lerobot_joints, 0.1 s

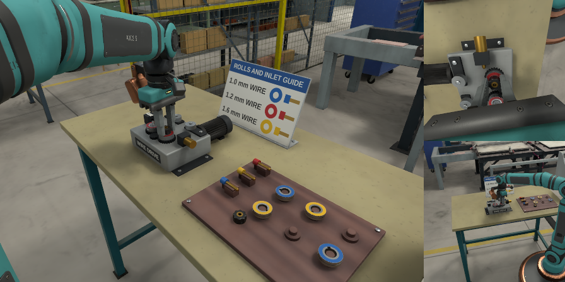R joints -47 -5 108 0 77 -61, 429 395 82, 0 0 -100, -95 -30 0, 25. Camera 174 -250 443, 45 74 -51, 85 -53 -2
{"j1.pos": -47.1, "j2.pos": -4.9, "j3.pos": 107.7, "j4.pos": 0.0, "j5.pos": 77.1, "j6.pos": -60.7, "grip.pos": 23}

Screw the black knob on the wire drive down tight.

{"j1.pos": -47.1, "j2.pos": -4.7, "j3.pos": 107.5, "j4.pos": 0.0, "j5.pos": 77.1, "j6.pos": -25.1, "grip.pos": 0}
